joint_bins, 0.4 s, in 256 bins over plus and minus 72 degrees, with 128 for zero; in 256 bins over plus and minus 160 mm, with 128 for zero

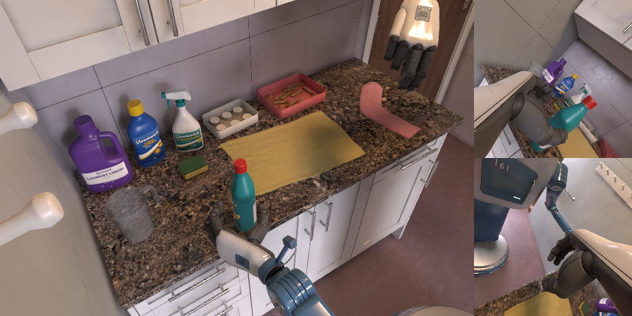R joints 121 28 -108 103 -29 64 103, 548 47 1306, 6 8 -99, -69 73 2, 46, tips 21 33 176, 34 100 178, 9 100 178, -14 57 94, -31 55 85. L joints -38 35 35 123 47 -16 82, 568 574 1084, 82 -53 -19, -54 -84 -2, 90, tips 21 -11 176, 30 -122 178, 5 -122 178, -18 -123 173, -39 -126 155. Torso joints 488. Camera 31 828 1861, 64 -31 -70, -50 -86 -7

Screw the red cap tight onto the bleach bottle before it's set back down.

128 128 128 128 128 128 128 86 128 128 128 128 128 128 128 128 128 128 128 128 128 128 128 117 131 135 129 135 134 128 170 128 128 128 128 128 128 128 128 128 128 128 128 128 128 128 128
